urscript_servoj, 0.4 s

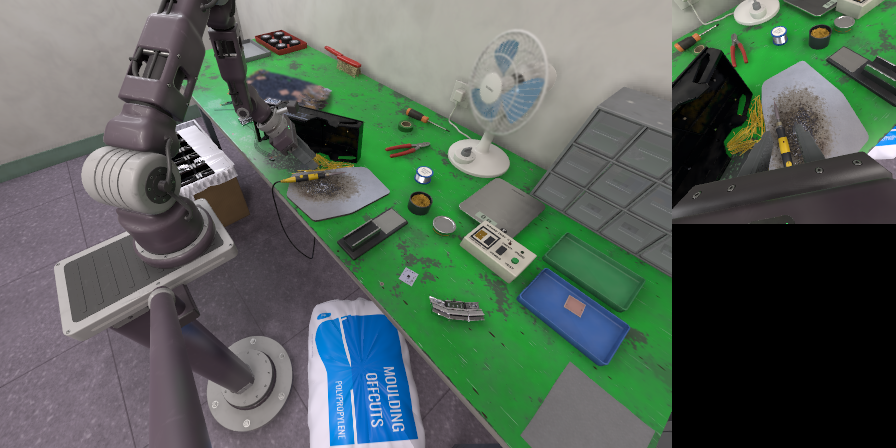R joints -38 55 4 123 -108 37 -5, 514 187 96, 52 -26 -82, -46 -89 -1, 40. Camera 156 -400 631, 38 50 -78, 79 -61 0
servoj([-0.6657, 0.9527, 0.0632, 2.1412, -1.8830, 0.6486, -0.0955])
rq_move(163)

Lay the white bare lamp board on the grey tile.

servoj([-0.5612, 0.8352, -0.0056, 2.2902, -1.8522, 0.6051, -0.0265])
rq_move(151)
